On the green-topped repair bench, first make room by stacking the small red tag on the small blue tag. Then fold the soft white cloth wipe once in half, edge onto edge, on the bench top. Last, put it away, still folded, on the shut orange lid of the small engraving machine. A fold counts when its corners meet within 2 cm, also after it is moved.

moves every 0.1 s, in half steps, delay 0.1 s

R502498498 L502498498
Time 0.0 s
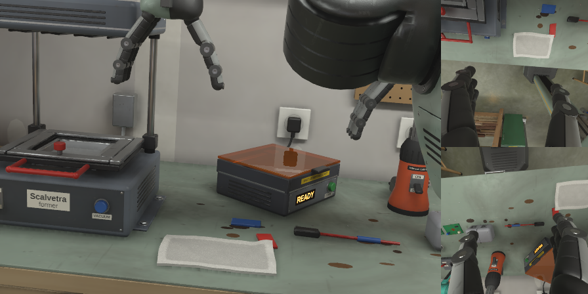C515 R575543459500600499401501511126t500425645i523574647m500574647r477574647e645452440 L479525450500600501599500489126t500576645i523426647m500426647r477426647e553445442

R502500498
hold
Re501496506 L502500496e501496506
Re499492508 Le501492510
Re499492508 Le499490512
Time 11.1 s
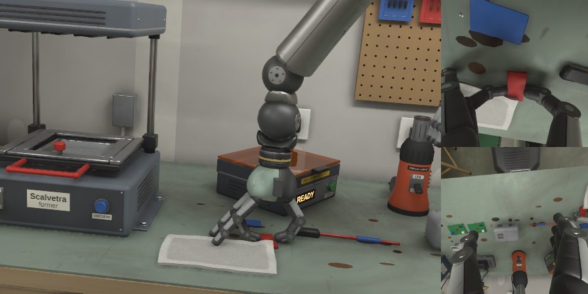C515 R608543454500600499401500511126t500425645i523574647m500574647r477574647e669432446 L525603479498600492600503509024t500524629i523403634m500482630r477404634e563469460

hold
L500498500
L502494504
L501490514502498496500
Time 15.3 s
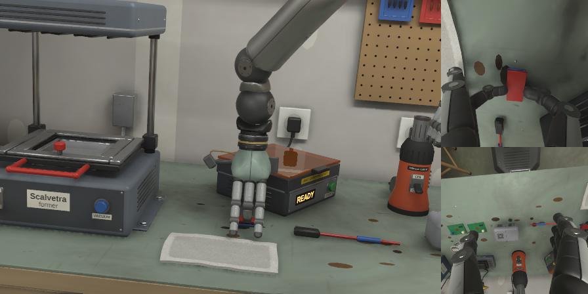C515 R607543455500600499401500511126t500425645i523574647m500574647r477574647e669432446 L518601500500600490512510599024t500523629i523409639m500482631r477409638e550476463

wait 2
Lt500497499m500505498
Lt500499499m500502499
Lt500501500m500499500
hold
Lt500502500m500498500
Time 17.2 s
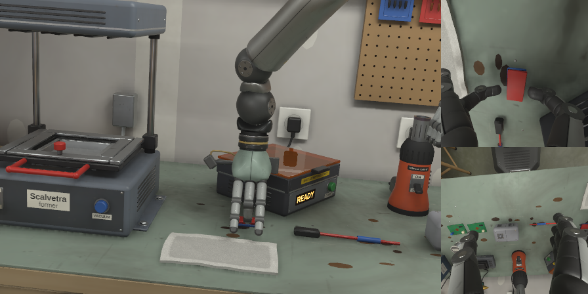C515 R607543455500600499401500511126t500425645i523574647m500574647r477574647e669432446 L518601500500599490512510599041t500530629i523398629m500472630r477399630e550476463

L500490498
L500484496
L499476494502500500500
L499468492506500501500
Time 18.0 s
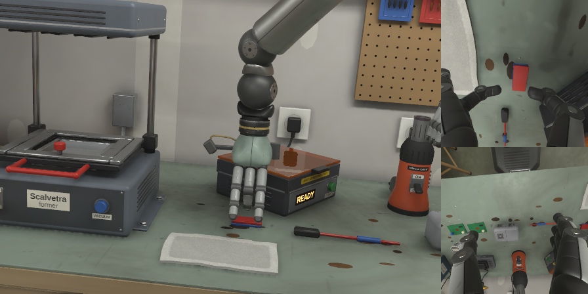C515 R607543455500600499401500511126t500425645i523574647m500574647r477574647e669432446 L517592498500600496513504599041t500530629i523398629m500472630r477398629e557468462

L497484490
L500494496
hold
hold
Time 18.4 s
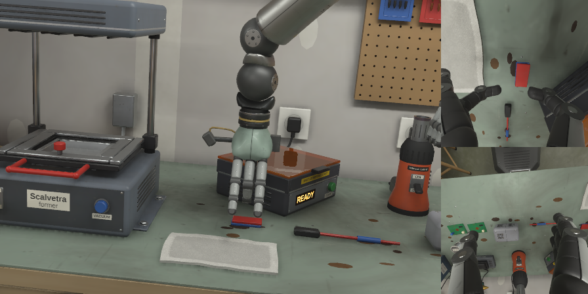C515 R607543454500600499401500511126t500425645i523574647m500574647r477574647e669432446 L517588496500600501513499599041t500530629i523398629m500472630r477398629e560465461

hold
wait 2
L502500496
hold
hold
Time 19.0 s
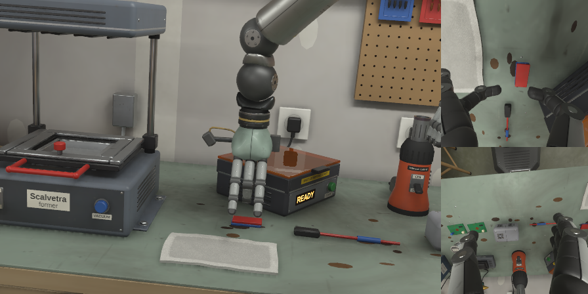C515 R607543455500600499401500511126t500425645i523574647m500574647r477574647e669432446 L517588496500600500513500599041t500530629i523398629m500472630r477398629e560465461

hold
Lt500502502i500501501m500498502r500501501
Lt500510509i500508506m500488510r500508506
Lt500527517i500518513m500472517r500518513
Lt500536515i500524515m500466514r500524515
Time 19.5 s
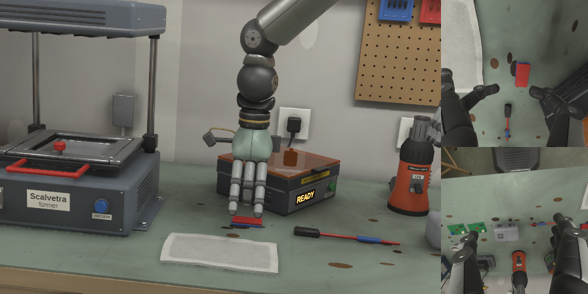C515 R607543455500600499401500511126t500425645i523574647m500574647r477574647e669432446 L517588496500600500513500599047t500533632i523399631m500468634r477400631e560465461

Lt500534507i500521511m500472506r500521511
Li500513506m500485501r500513506
Lt500511498m500490499
Li500502501r500502501
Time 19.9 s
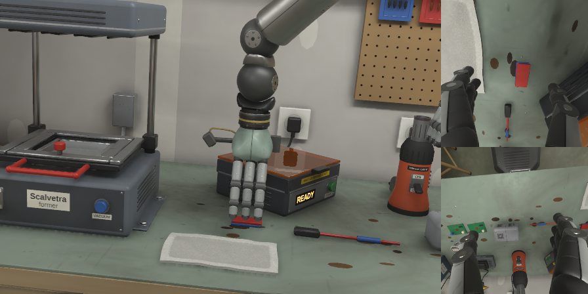C515 R607543455500600499401500511126t500425645i523574647m500574647r477574647e669432446 L517588496500600500513500599122t500571646i523424645m500432647r477424645e560465461

hold
L500496496500502500500t500497500i500505501m500504500r500505501
L501496490500510500500t500493500i500508500m500509500r500508500
L501494484500518500500t500490500i500510500m500511500r500510500
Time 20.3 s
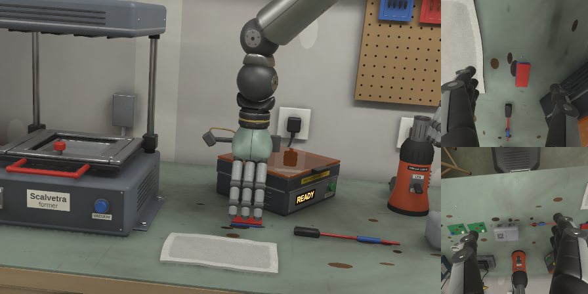C515 R607543455500600499401500511126t500425645i523574647m500574647r477574647e669432446 L517588496500600500514500599126t500574645i523427646m500427647r477427647e560465461

L502494480500524500500t500490500i500510500m500511500r500510500
L502492478500530498500t500491500i500510500m500510500r500510500
L502492474500534498500t500493500i500511500m500511500r500511500
L501492472502536498500t500494500i500511500m500511500r500511500e513500493
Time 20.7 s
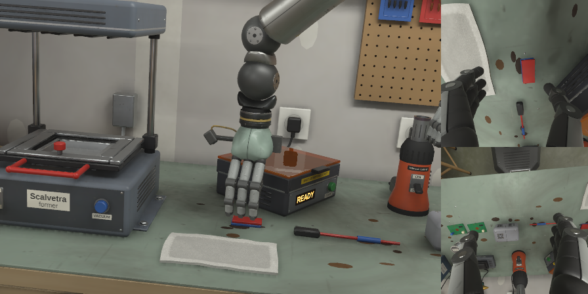C515 R607543455500600499401500511126t500425645i523574647m500574647r477574647e669432446 L517587492501600500534500594101t500562646i523441647m500443647r477441647e563466460

L501494472500536500500t500494499i500511500m500511500r500511500e506490497
L503494472500536500500t500493499i500511500m500511500r500511500e502482500
L503494472500536498500t500492499i500512500m500511500r500512500e498486502
L503496470500536498500t500491500i500512500m500511500r500512500e500486500
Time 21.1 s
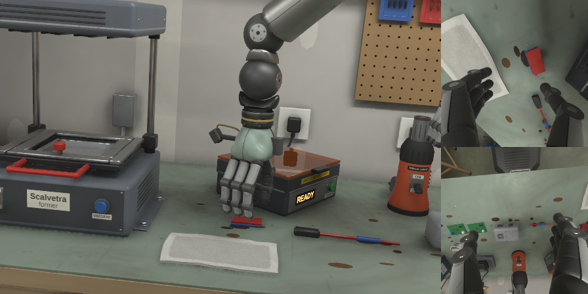C515 R607543455500600499401500511126t500425645i523574647m500574647r477574647e669432446 L518586486501600500559499581081t500554645i523455647m500456647r477455647e566464459

L503496470502536500500t500491500i500512500m500512500r500512500e500486502
L503496470502536500500t500490500i500512500m500512500r500511500e500486502
Re498500500 L505498467500536498500t500490500i500512500m500512500r500512500e496488502
Re500500500 L505500469500536498500t500490500i500512500m500512500r500512500e496490502
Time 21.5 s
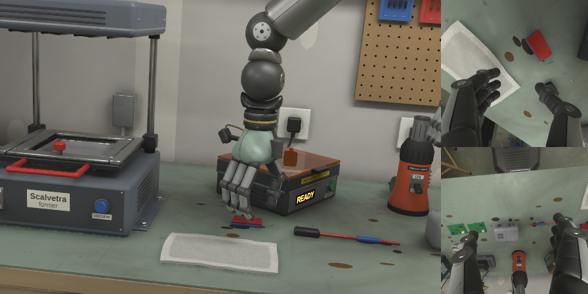C515 R607543455500600499401500511126t500425645i523574647m500574647r477574647e669432446 L519585479502600500579498561057t500545645i523469647m500470647r477468647e566461458

L507502469500536500500t500490500i500506500m500506500r500506500e498490500
L507502467502536500500t500489500i500505500m500505500r500505500e498494500
L507502467502536498500t500488500i500504500r500504500e500494500
L507502467500536500500t500488500i500503500e500496500
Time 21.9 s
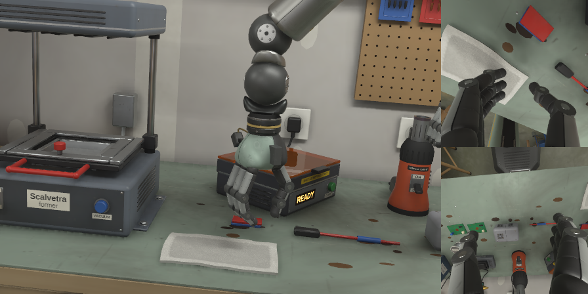C515 R607543455500600499401500511126t500425645i523574647m500574647r477574647e669432446 L520586473503600500593498538037t500534645i523478647m500479647r477477647e566458458

L505506467500536500500t500496499i500503499m500503499r500503499e500500500
L507510465502536498500t500489496i500507498m500507498r500507498e500504500
L505510465502536500500t500497500i500500499m500500499r500500499e500504500
L505514467500534500500t500498500i500500501m500499500r500501500e500506500
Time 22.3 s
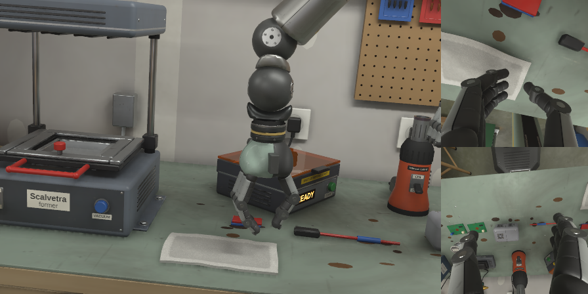C515 R607543455500600499401500511126t500425645i523574647m500574647r477574647e669432446 L522588466503600500599497511023t500523644i523483646m500483646r477483646e567458458

Re502506500 L505516471500528500500t500493498i500502499m500502499r500502499e500510500
L506516477502522502500t500499501i500498501m500498501r500498501e500508500
L505516484502516502500t500497500i500501500m500501500r500500501e502512500
L501510490500510502500t500502502i500497501m500497501r500497501e500508500
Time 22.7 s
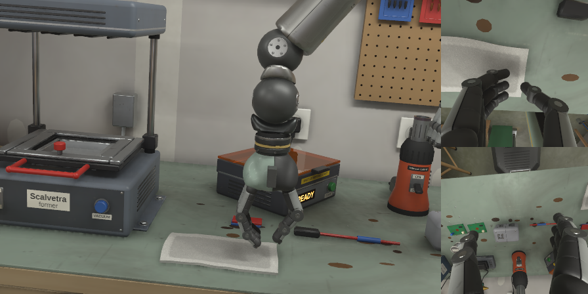C515 R607543455500600499401500511126t500425645i523574647m500574647r477574647e669432446 L523592461502600500600498490020t500520644i523482646m500482646r477482646e567459458

L499506494500504500500
L500500498
hold
hold
L500500500
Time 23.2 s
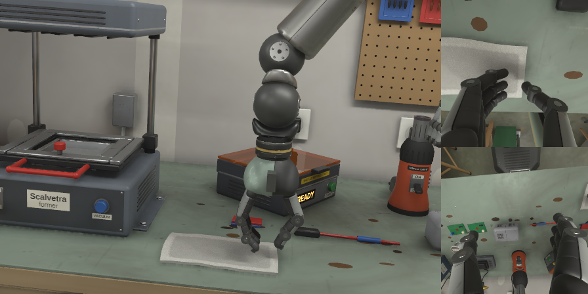C515 R607543455500600499401500511126t500425645i523574647m500574647r477574647e669432446 L523593460502600500599498487024t500522645i523480647m500480646r477480646e567460458

L500504502500498500500
L500508504
L501508506500498500500
L500508504500498500500
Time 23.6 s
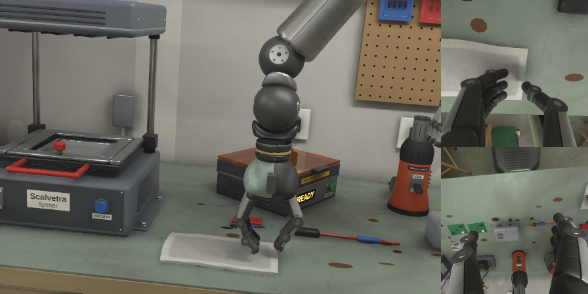C515 R608543455500600499401500511126t500425645i523574647m500574647r477574647e669432446 L523595461502600500599498488024t500522645i523480647m500480646r477480646e566461458

L500508502500498500500
L500508500
L500508500
L500510500
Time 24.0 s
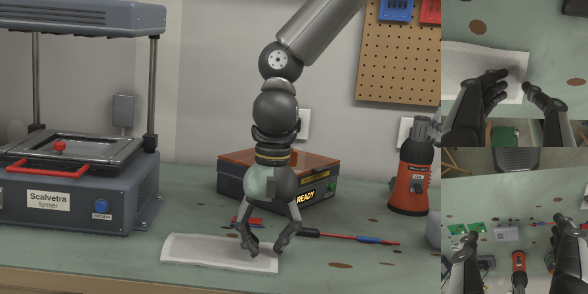C515 R607543455500600499401500511126t500425645i523574647m500574647r477574647e669432446 L523597462502600500599498489024t500522645i523480647m500480646r477480646e566463459

L500510498
L500510498
L500510498
L500498498
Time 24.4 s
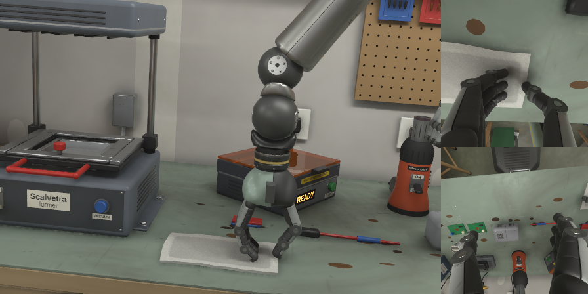C515 R608543455500600499401500511126t500425645i523574647m500574647r477574647e669432446 L523599462501600500599499489023t500522645i523481646m500481646r477481646e565465459

hold
L500500498
hold
hold
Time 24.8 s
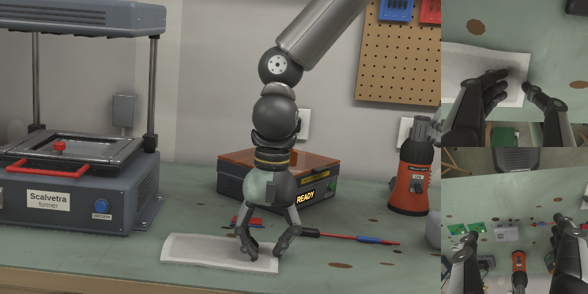C515 R607543455500600499401500511126t500425645i523574647m500574647r477574647e669432446 L523598462502600500599499489024t500522645i523481646m500480646r477480646e565465459

hold
Lt500497499i500501500m500501500r500501500
L498500498t500494499i500505500m500504500r500504500
L496502498t500494500
L496502498i500505500m500504500r500504500
L496502498t500496500i500505500m500504500r500504500
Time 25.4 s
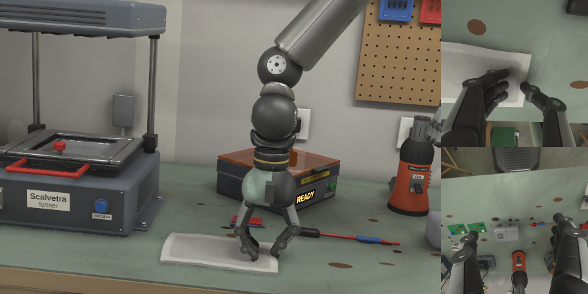C515 R607543455500600499401500511126t500425645i523574647m500574647r477574647e669432446 L522598462501600500599499489017t500518645i523484646m500483646r477483646e565465459

L496502498t500495500m500504500r500504500
L496502498t500495500i500504500m500504500r500504500
L496502498t500495500i500504500m500504500r500504500
L496502498t500495500i500504500m500504500r500504500
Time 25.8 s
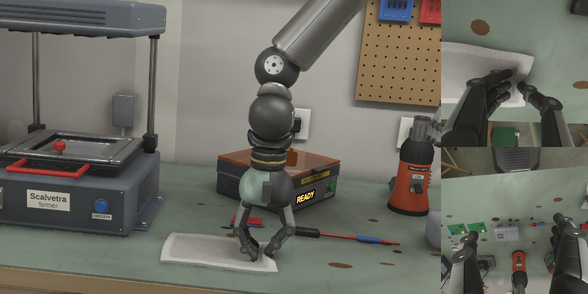C515 R607543455500600499401500511126t500425645i523574647m500574647r477574647e669432446 L521599462501600500599499489008t500513645i523488646m500488646r477488646e564465459

Lt500495500i500504501m500504501r500504501
L500502498t500495500i500504501m500504501r500504501
Lt500494499i500505500m500505500r500504500
Lt500498499i500506500m500506500r500505500
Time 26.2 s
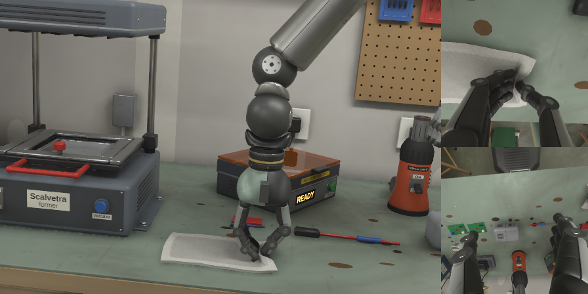C515 R608543454500600499401500511126t500425645i523574647m500574647r477574647e669432446 L520598462501600500599499489002t500510646i523493647m500491647r477492647e564465460

Li500506500m500502500r500506500
Lm500501499
Lt500494498i500501499m500503499r500501499
Lt500490496i500502498m500505498r500501498
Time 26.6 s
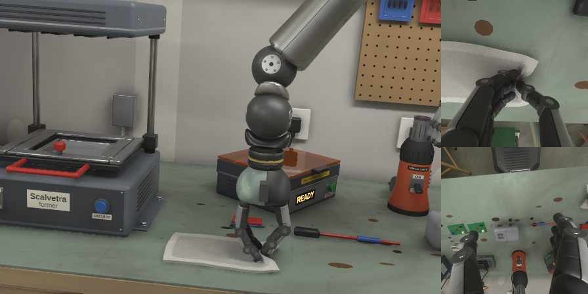C515 R608543454500600499401500511126t500425645i523574647m500574647r477574647e669432446 L520598462501600500599499489002t500512646i523497647m500492648r477496647e564465460

L502498498t500487495i500503498m500507498r500503498
L508492497499500494500i500504498
L516486497499498488500
L528480495498498482500
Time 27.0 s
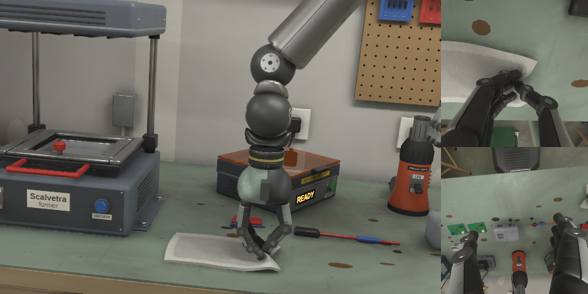C515 R608543455500600499401500511126t500425645i523574647m500574647r477574647e669432446 L522597462504600500599496490001t500508645i523501645m500490648r477499645e563465460

L537480493498500478500m500510496
L548484494498500474500
L556486493495500472500
L558488493495500472500
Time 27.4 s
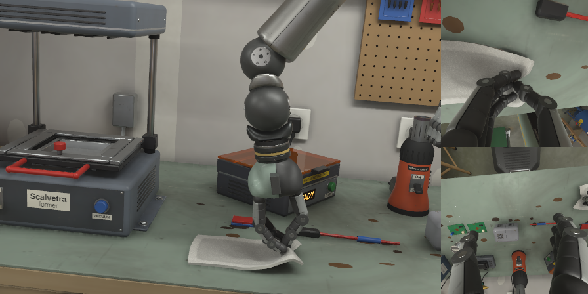C515 R607543454500600499401500511126t500425645i523574647m500574647r477574647e669432446 L531594461522598498597478490000t500507645i523502645m500489649r477500645e558462462

L552486493497500472500
L520474496498500480500
L482462500
L458468502e480490506
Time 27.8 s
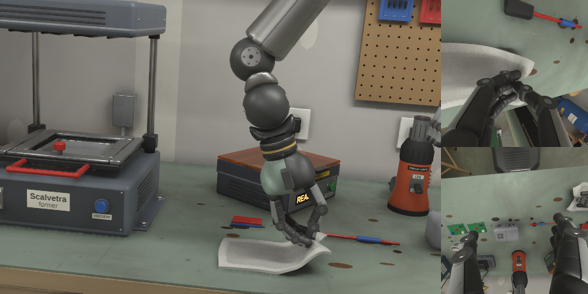C515 R607543455500600499401500511126t500425645i523574647m500574647r477574647e669432446 L538589461537593496592463491000t500507645i523502645m500489649r477500645e553461464

L448480503500500504500t500491496e492510503
L452490502e494514505
L462494503500500504500
L480498500
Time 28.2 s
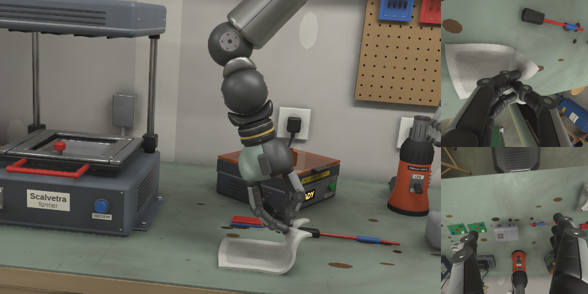C515 R607543455500600499401500511126t500425645i523574647m500574647r477574647e669432446 L528585461535594496593465491000t500506645i523502645m500489649r477500645e550461465

L494498499
hold
hold
L486502499502500496500
L468506501503500490500
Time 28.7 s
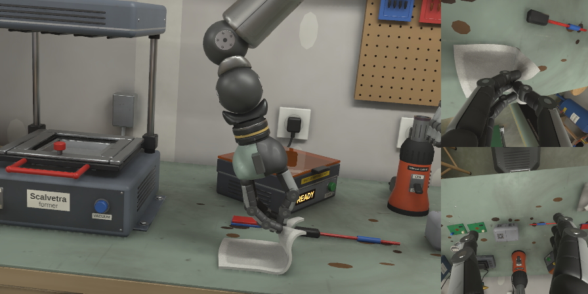C515 R607543455500600499401500511126t500425645i523574647m500574647r477574647e669432446 L527585462534594496593465491000t500506645i523502645m500489649r477500645e549461465

L454512502505502484500
L448516503504502480500
L448522503504502480500
L456526502503502484500
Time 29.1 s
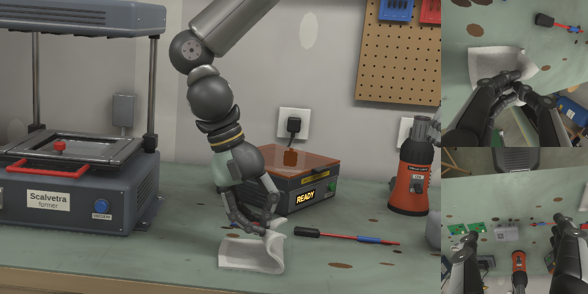C515 R607543455500600499401500511126t500425645i523574647m500574647r477574647e670432446 L518588462544590498589456489000t500506645i523502645m500489649r477500645e533468467

L470526501501500488500
L484520501501500492500
L494512499
L500502498
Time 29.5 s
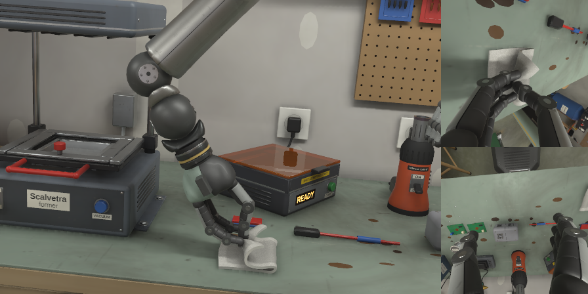C515 R607543455500600499401501511126t500425645i523574647m500574647r477574647e670432446 L510593463553585498584447487000t500506645i523502645m500489649r477500645e518476466

hold
hold
hold
Lt500502499i500490502m500501498r500491502
Lt500521501i500474503m500485499r500478502
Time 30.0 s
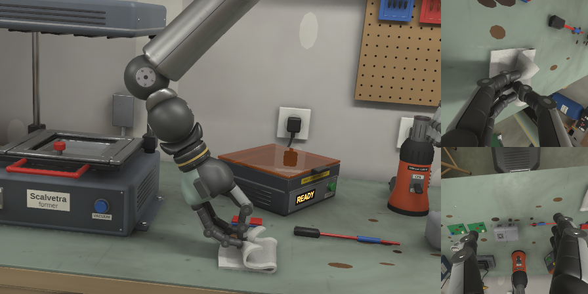C515 R607543455500600499401501511126t500425645i523574647m500574647r477574647e669432446 L510594463553585498584447487000t500506645i523502645m500489649r477500645e518477466

Lt500530501i500462502m500477499r500465502
Lt500528500m500479499r500473500
Lt500521499i500480499m500483499r500480499
Lr500490499
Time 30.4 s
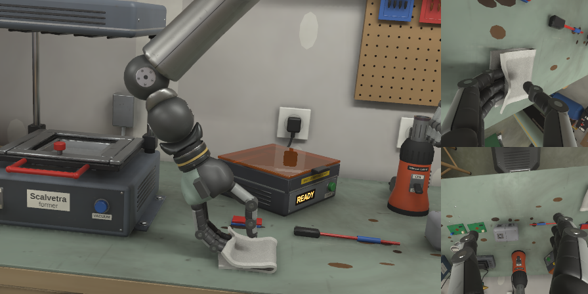C515 R607543455500600499401501511126t500425645i523574647m500574647r477574647e669432446 L510594463553585498584447487040t500529646i523470648m500471648r477471648e518477466

hold
Lr500496500
Lm500498500r500496500
Lm500498500
Lm500497500r500496500
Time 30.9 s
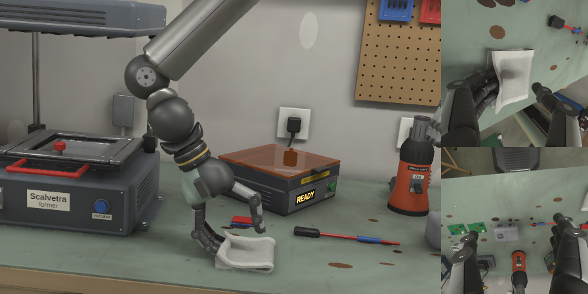C515 R607543455500600499401500511126t500425645i523574647m500574647r477574647e669432446 L510594463553585498584447487061t500540645i523461647m500462647r477462646e518477466

hold
L502498498
L500498498
L492498499502500502500r500496500
L480498500507498507500
L470496501511498511500
L464492501513498513500e498484502
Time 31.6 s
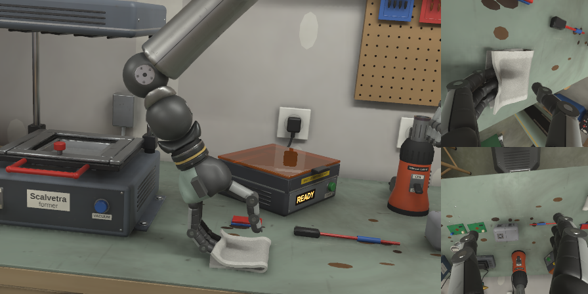C515 R607543455500600499401501511126t500425645i523574647m500574647r477574647e669432446 L508594463551586500585449487062t500540645i523461647m500461647r477460646e518476466

L458486502514498519500m500501500r500498501e502478504
L460480502512498523500r500501501
L478468500507498528500r500502500
L500460498499496530500r500503500
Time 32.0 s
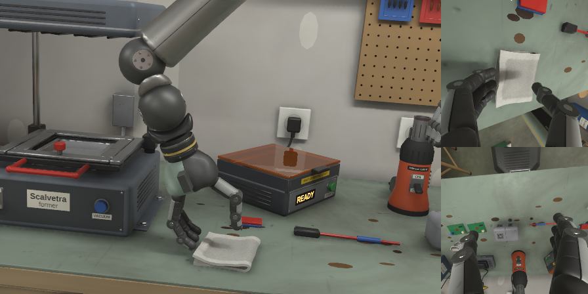C515 R607543455501600499401501511126t500425645i523574647m500574647r477574647e669432446 L500592464541591508590461484063t500540645i523461647m500460647r477458647e519472467

L524468496491496533500e626464496
L535482493487498535500e647482483
L543498492487500533500e642492471
L543510492489498529500
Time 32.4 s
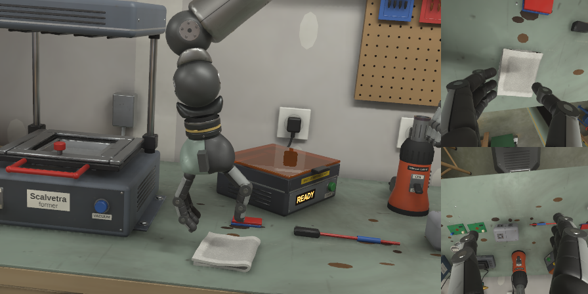C515 R607543455500600499401501511126t500425645i523574647m500574647r477574647e670432446 L501585464516599506598485487062t500540645i523461647m500461647r477461647e544464466

L533522491494498519500
L524528494497500510500
L512524497
L508520497
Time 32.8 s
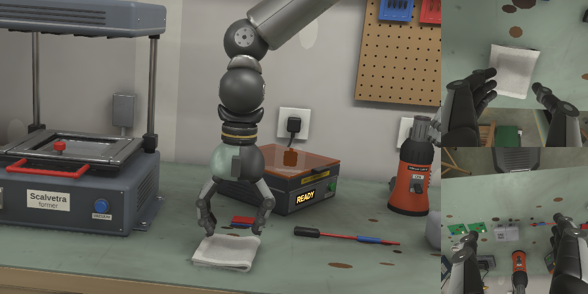C515 R608543454500600499401500511126t500425645i523574647m500574647r477574647e669432446 L509589463500600500599500489062t500540645i523461647m500461647r477461647e562466460

L504510498
hold
hold
hold
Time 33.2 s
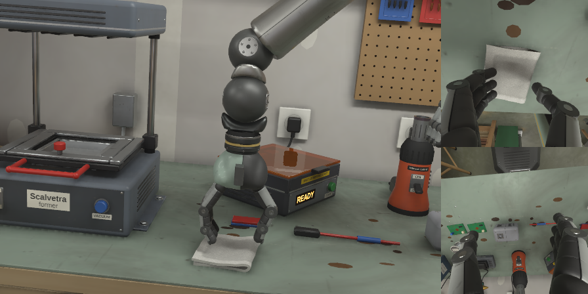C515 R607543455500600499401500511126t500425645i523574647m500574647r477574647e669432446 L510592463500600500599500489062t500540645i523461647m500461647r477461647e563468459

L498502498500502500500
L494506501500506500500
L492508501500508500500
L492506499500506500500
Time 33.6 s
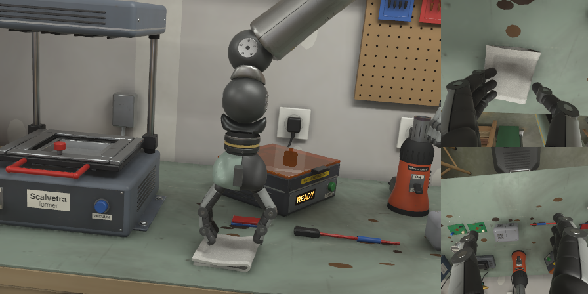C515 R608543454500600499401500511126t500425645i523574647m500574647r477574647e669432446 L509593463500600500599500486062t500540645i523461647m500461647r477461647e563469460

L492506499500506500500
L494506501502506500500
L494506501502506500500
L492506499500506500500
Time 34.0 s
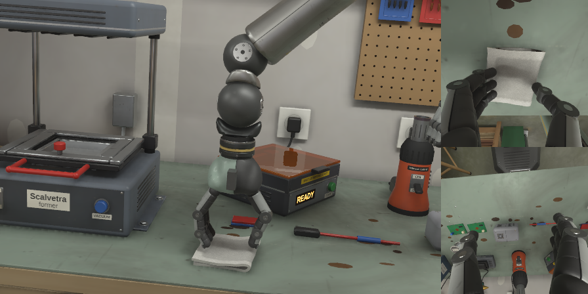C515 R607543455500600499401500511126t500425645i523574647m500574647r477574647e669432446 L507595463500600500598500482062t500540645i523461647m500461647r477461647e561471460

L494508499500506500500
L496508498
L498508500500502500500
L500510498
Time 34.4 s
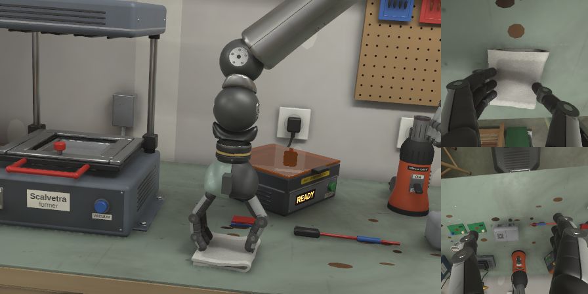C515 R607543455500600499401500511126t500425645i523574647m500574647r477574647e669432446 L506597464500600500597500478062t500540645i523461647m500461647r477461647e560473460

L502510498
L500498498
hold
hold
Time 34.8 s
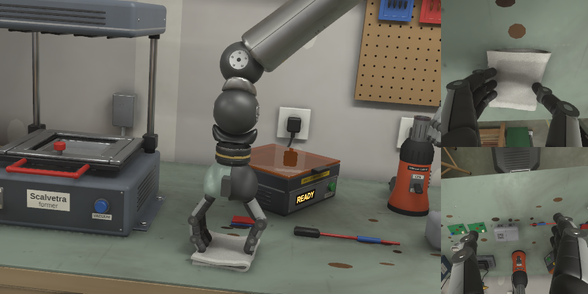C515 R608543454500600499401500511126t500425645i523574647m500574647r477574647e669432446 L506597464500600500597500477062t500541645i523461646m500461647r477461647e560474460

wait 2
L502500498m500499500
Lt500499500i500500501m500501500
Lt500496500i500504500m500504500r500504500
L502502498t500495500i500505500m500505500r500505500
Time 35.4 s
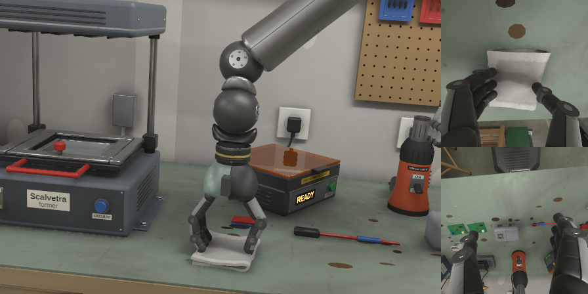C515 R607543454500600499401500511126t500425645i523574647m500574647r477574647e669432446 L506597464500600500597500477062t500540645i523461647m500461647r477461647e560474460

Lt500495500i500505500m500505500
L502502496t500495500i500505500m500505500r500505500
Lt500495500i500505500m500505500r500505500
L502504496t500495500i500505500m500505500r500505500
